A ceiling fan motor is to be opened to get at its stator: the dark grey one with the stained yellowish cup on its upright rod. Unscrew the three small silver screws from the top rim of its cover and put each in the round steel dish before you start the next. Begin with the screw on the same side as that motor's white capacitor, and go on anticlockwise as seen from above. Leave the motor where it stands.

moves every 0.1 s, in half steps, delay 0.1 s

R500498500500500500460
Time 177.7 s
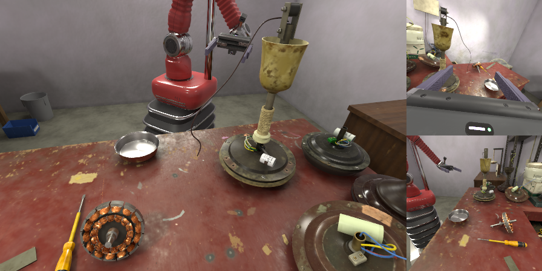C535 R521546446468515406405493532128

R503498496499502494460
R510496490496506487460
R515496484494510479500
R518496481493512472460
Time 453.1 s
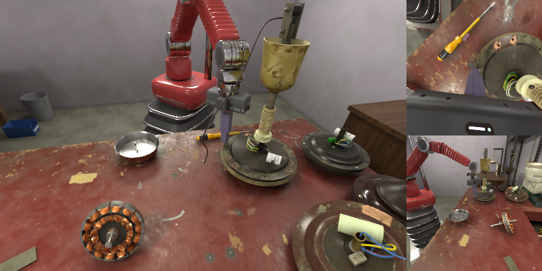C535 R521605394502600497584496447000

R493490503
R498484502
R503486496
R503490492
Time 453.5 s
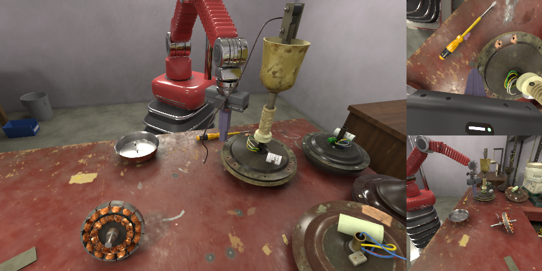C535 R520603394502600496584496447000

hold
hold
hold
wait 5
R508502522
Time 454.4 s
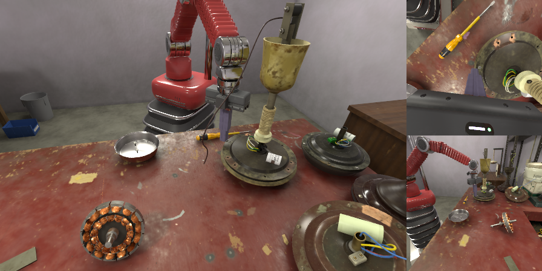C535 R520603393502600497584496447000

R516504539
R515508533
R506510511
R506510501
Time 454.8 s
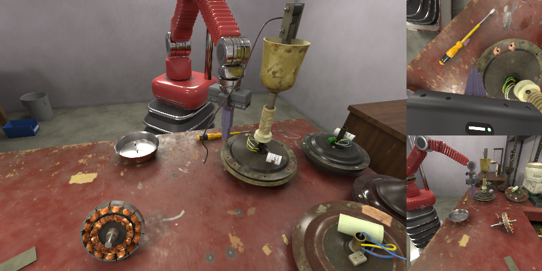C535 R523605398502600496584496447000

R507502495
R502498488
R493496483
R490496478
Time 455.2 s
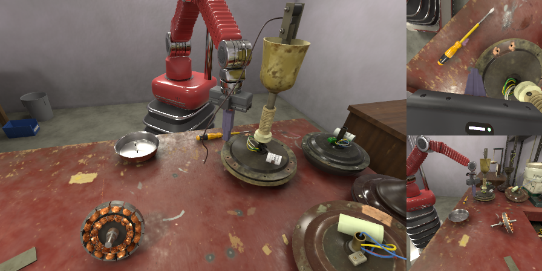C535 R523605397502600497584497447000

R492496478
R494498485
hold
hold
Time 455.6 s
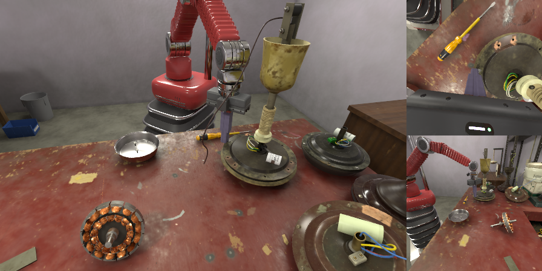C535 R521605394502600497585497447000

hold
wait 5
R501498496
hold
R496498497
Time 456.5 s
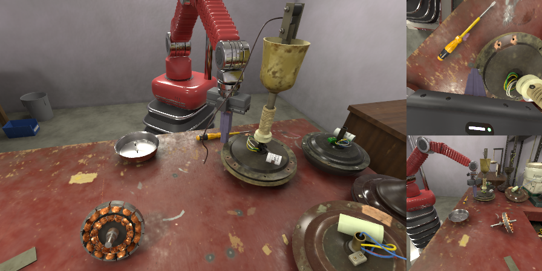C535 R521605394502600497585497447000

R495498505
R504496521
R518496536
R518496527
